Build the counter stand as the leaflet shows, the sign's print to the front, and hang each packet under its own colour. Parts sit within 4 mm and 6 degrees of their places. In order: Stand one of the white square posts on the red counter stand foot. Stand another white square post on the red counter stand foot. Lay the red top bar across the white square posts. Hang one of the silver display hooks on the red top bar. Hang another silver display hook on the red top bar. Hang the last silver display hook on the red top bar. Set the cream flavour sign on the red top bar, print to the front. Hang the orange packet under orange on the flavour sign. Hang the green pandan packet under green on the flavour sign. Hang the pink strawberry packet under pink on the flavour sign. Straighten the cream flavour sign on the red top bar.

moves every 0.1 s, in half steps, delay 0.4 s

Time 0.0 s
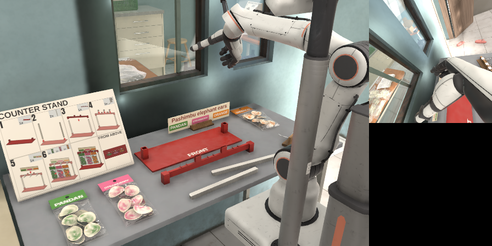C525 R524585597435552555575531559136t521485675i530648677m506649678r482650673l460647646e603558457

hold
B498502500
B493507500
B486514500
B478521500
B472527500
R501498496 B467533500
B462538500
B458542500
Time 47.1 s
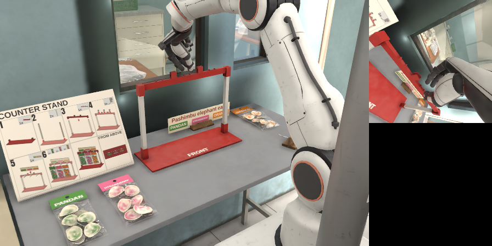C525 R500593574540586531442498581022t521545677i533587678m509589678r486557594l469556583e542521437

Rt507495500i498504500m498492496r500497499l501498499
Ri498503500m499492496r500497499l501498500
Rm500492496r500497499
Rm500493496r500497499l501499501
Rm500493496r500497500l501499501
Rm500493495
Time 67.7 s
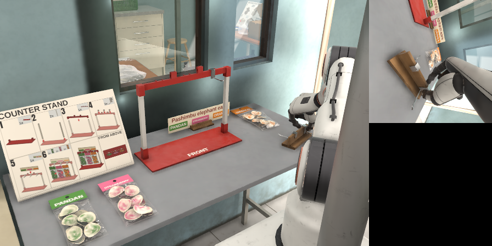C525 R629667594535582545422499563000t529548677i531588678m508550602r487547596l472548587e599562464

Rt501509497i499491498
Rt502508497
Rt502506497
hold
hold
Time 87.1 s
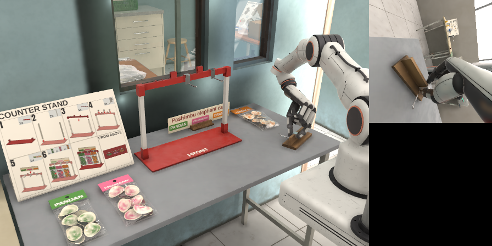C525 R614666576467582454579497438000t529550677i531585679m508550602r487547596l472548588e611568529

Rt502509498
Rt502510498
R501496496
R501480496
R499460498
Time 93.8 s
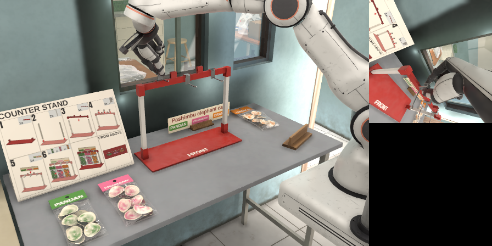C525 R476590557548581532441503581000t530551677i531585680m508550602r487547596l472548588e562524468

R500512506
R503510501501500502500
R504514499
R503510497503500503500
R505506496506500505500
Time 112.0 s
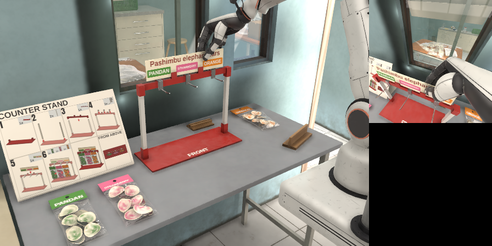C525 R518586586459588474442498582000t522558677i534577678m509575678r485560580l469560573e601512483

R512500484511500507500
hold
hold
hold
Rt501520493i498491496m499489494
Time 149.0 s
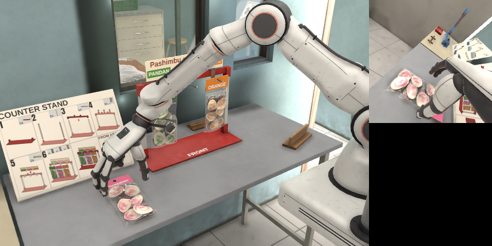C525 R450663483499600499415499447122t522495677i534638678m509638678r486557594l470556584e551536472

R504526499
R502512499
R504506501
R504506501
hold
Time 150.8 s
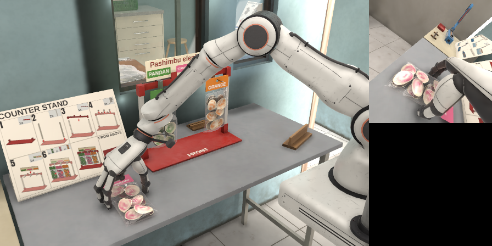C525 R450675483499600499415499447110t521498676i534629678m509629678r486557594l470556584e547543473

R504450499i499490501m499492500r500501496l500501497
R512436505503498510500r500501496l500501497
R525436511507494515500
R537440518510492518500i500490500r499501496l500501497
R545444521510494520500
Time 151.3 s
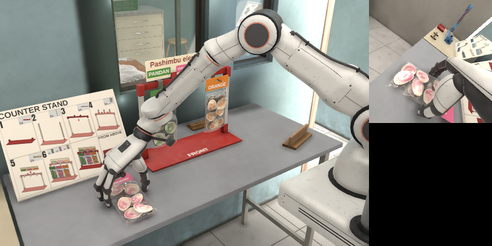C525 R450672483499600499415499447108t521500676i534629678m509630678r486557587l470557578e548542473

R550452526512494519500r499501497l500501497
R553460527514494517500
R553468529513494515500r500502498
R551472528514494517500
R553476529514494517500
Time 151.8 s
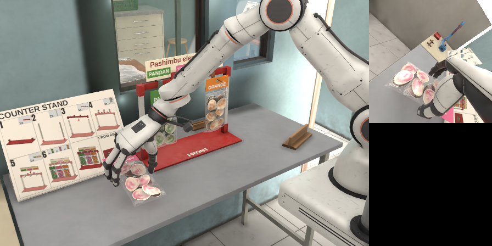C525 R458656487482598507419490442108t521500676i534629678m509629678r486559582l469559574e560527471

R553478529516494516500
R556480530518496515500
R556480530518496517500
R559482534519496519500
R560484536519498519500
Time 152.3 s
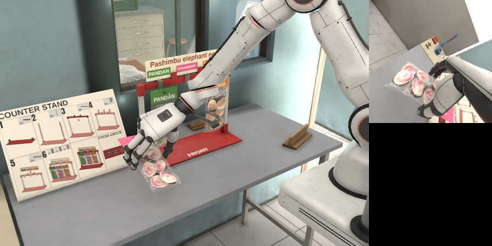C525 R471647496465592519425485436108t521500676i534629678m509629678r486560580l469559572e573517470

R560484537521500521500
R561484539526500521500
R560486542526500523500
R558488543528502523500
R554490544528504523500
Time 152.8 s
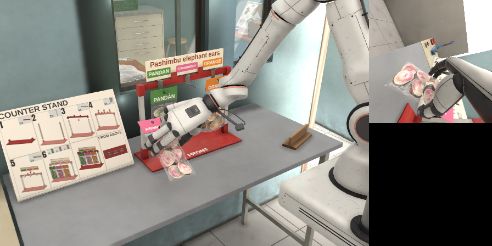C525 R485641506448578533430482431108t521500676i534629678m509629678r486560580l469559572e585511470

R550490545528504523500t499519501m500492499r500501499
R548494546528506521500
R544498545529508520500
R542498545529510520500
R539500550529514518500
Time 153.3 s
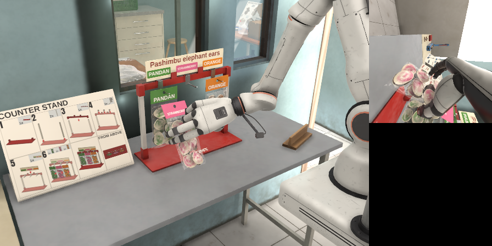C525 R500636518433554551433485428108t521500676i534629678m509629678r486560580l469559572e592510473

R534502554528518516500
R527506559528518516500t502519501
R514508569528520514500
R501508575526522510500
R493506563521518506500
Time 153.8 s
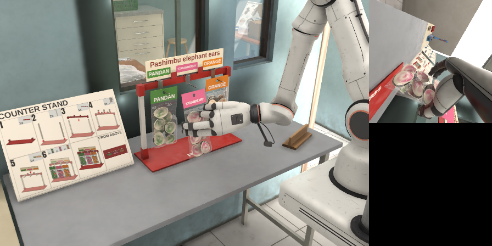C525 R511634532431525568428492431108t520500676i534629678m509629678r486561579l469559572e593515486

R491506545514512504500
R493502523
R497500505503502501500
hold
hold
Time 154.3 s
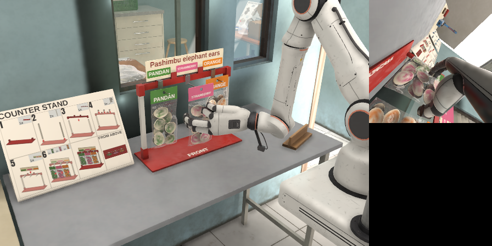C525 R514634551443502582418499443108t521500676i534629678m509629678r486561579l469559572e588526498

hold
hold
hold
R501500497
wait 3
R493496511496498501500
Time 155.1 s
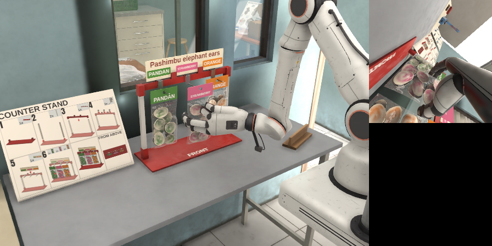C525 R513635553444500583417499444108t521500676i534629678m509629678r486561579l469559572e586529500

R486494521494496502500
R485498524496496501500
R487502519
R491506518
R492506515
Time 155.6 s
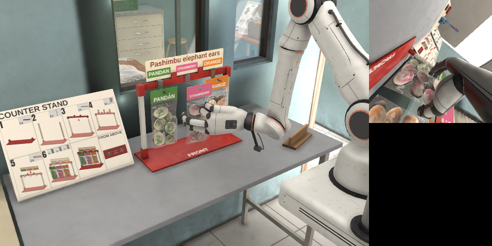C525 R512635554444501583417498444108t521500676i534629678m509629678r486561579l469559572e586529500

R496504508
hold
hold
hold
hold
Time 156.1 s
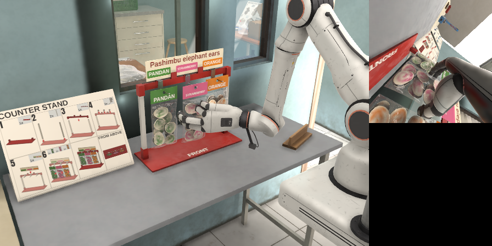C525 R508636560442502582418497442108t521500676i534629678m509629678r486561579l469559572e585531502

Rt501509501i499495501m500496500
Rt499500500i500499500m500499500
Rt500499500i500501500m500501500
Rt500499500i500502500m500502500
Rt500499500i500503500m500503500
Rt500498500i500503500m500503500
Rt500495500i500507500m500507500r500498505l501498505
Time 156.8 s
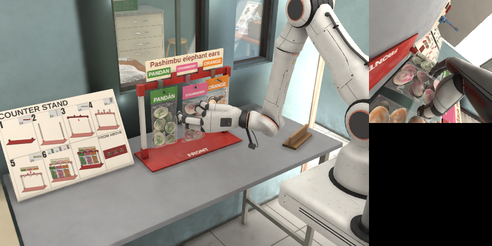C525 R508636560442502582418497442109t521499676i534629678m509630678r486561579l469559572e585531502

Rt500497500l500498505
Rr500498510l501498508
Rt500501501r500498507l501499506
R506498492r499500505l500500504
R513498481r500500503l500500502
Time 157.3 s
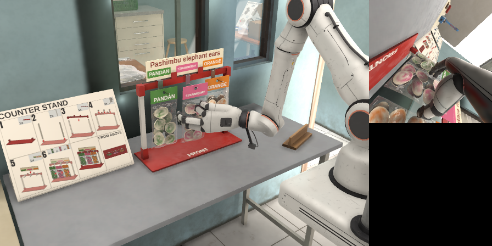C525 R508636560442502582418497442118t521495676i534634678m509635678r486560580l469558573e585531502

R517498476r500500503l500500502
R517498476
R513498481r500499502l501499502
hold
hold
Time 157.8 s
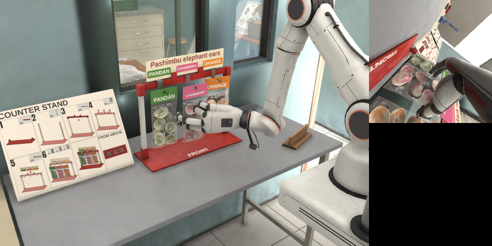C525 R509636558442502582418497442123t521494677i534638678m509638678r486558591l469556582e585531502

R502500499
hold
R502486499t501504500i500494500m500494500
R504466499t501510500i500488500m500488500
R504448499502502499500t500510499i500488500m500488500
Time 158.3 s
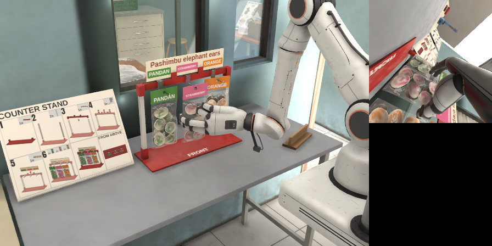C525 R512636554442502582418497442123t521494677i534638678m509639678r486557594l470555585e586530501

R505436496t500510499i500488500m500488500
R504432499502502499500t500511500i500495500m500490500
R504432499503504497500t500505500i500495500m500495500
R497448505t500505500i500496500m500496500
R492472515t500504500i500496500m500498500
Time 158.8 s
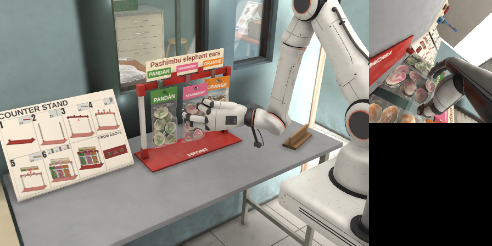C525 R512630554443501582418498443103t522504677i534627678m509628678r486557594l470555585e588525497

R486490523i500498500m500497500r500500499l500500499
R486498521m500499500r499500500l500501500
R489498518l500500501
R491498518m500501500l500500501
R494498513
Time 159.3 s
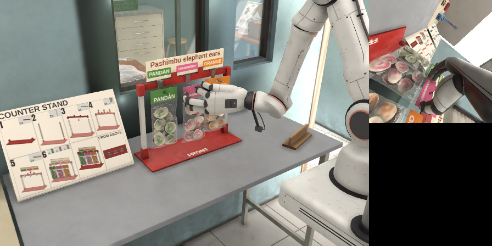C525 R511616556445501583417500445083t521514676i534618678m509618678r486557594l470555585e593515485

Rr501500500
R509498489
R524498469
R541498458
R563498459
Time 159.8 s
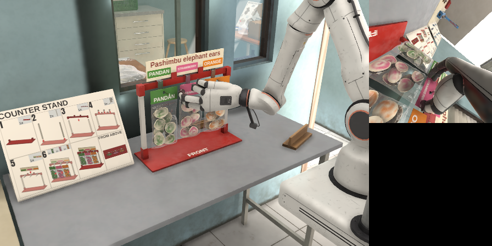C525 R508616561445501583417500445080t522516677i534618678m509617678r485557594l469555585e592517488

R577498484
R586498525
R588498554
R590500564
R562500564
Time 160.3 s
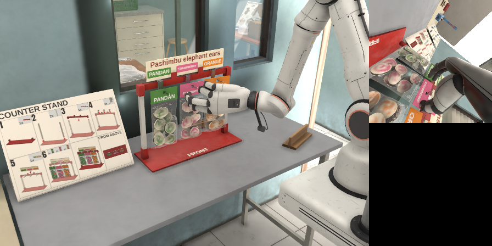C525 R516616554444501583417500444080t522516677i534618678m509617678r486557594l469555585e596514485

R519500567
R489500564
R478500549
R479498534
R483498524
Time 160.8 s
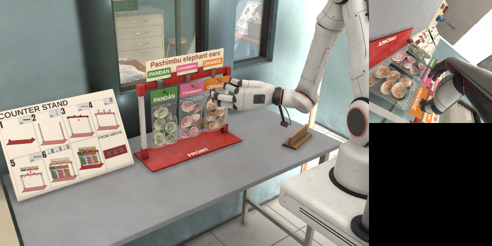C525 R538616565444501583417500444080t522516677i534618678m509617678r486557594l469555585e608515491

R490498514
R495498504
R506498492
R516498478
R527498460
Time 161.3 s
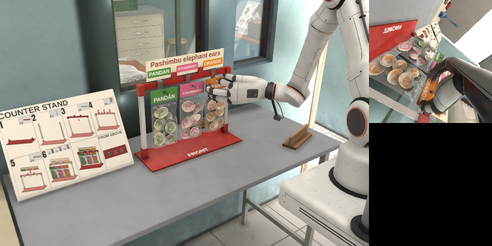C525 R533616579444501583417500444080t522516677i534618678m509617678r486557594l469555585e606519496

R535498447
R540496441
R540498441
R535498451
R526498462
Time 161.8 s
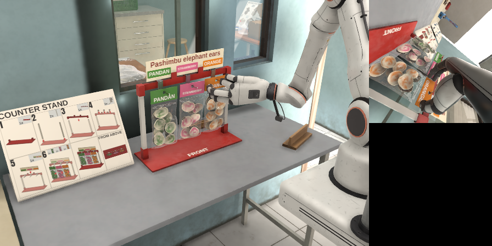C525 R536616575444501583417500444080t522516677i534618678m509617678r486557594l469555585e607518494

R515500476
hold
R501498497
R502498499
hold
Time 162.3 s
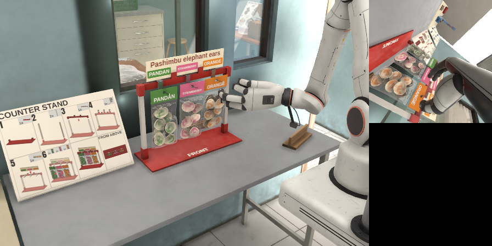C525 R545616561445501583417500445080t522516677i534618678m509617678r486557594l469555585e612514489

hold
hold
hold
hold
R484484495
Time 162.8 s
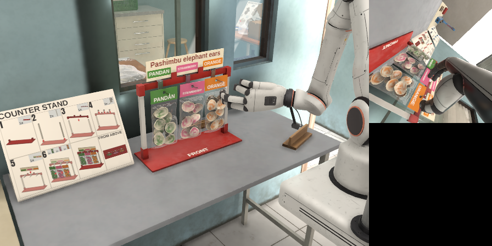C525 R546616560444501583417500444080t522516677i534618678m509617678r486557594l469555585e612513489

R463466489
R444452482
R434442477
R429438476
R429438476
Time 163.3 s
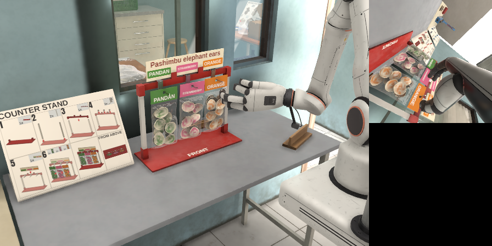C525 R544615559444501583417500444080t522516677i534618678m509617678r486557594l469555585e611513487

R427438481
R427442490
R433454513
R442468535
R451480551
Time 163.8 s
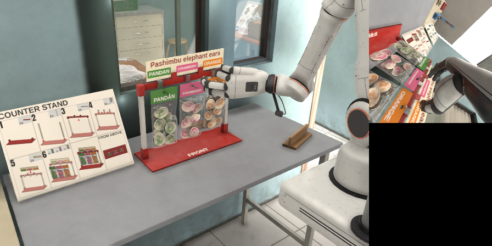C525 R526600555445501584416500445080t522516677i534618678m509617678r486557594l469555585e607505469

R462490552
R474496542
R484498530
R488498523
R490498520
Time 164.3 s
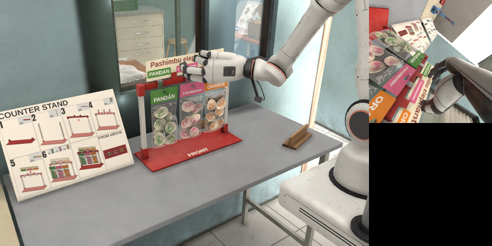C525 R509589560445501584416500445080t522516677i534618678m509617678r486557594l469555585e603505466

R491500518
R492500515
R497498509
hold
R497498505
